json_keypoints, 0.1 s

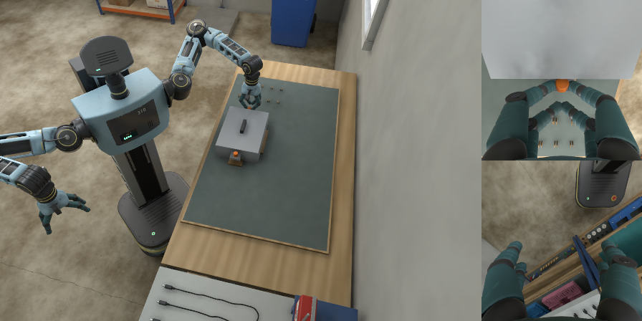R 295 -370 144, 0 0 -100, 0 100 0, 112, tips 19 -66 131, 19 66 131, -19 66 131, -19 -66 131. L 215 509 84, 0 0 -100, -79 -61 0, 14, tips 18 15 131, 19 -15 131, -19 -6 130, -19 6 130. Base. Camera 1062 -236 1135, -47 38 -80, 62 78 1
{"right": {"points": [295.5, -369.8, 264.3, 295.4, -435.6, 144.3, 295.3, -303.9, 144.4], "thumb": [18.6, -65.9, 131.2], "index": [18.6, 65.7, 131.2], "middle": [-18.6, 65.7, 131.2], "ring": [-18.6, -65.7, 131.2]}, "left": {"points": [214.5, 509.5, 203.7, 200.9, 499.0, 83.7, 228.2, 519.9, 83.7], "thumb": [18.3, 15.4, 130.9], "index": [18.6, -15.2, 130.9], "middle": [-18.6, -6.0, 130.4], "ring": [-18.6, 6.0, 130.5]}, "base": [0.0, 0.0, 0.000]}

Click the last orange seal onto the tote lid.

{"right": {"points": [295.6, -369.9, 264.3, 295.5, -435.7, 144.2, 295.4, -304.0, 144.3]}, "left": {"points": [210.0, 514.4, 211.4, 206.3, 504.2, 91.5, 222.1, 516.4, 91.6], "thumb": [18.3, 10.5, 129.4], "index": [18.6, -5.9, 127.7], "middle": [-18.6, 0.6, 127.2], "ring": [-18.6, -0.6, 127.3]}}
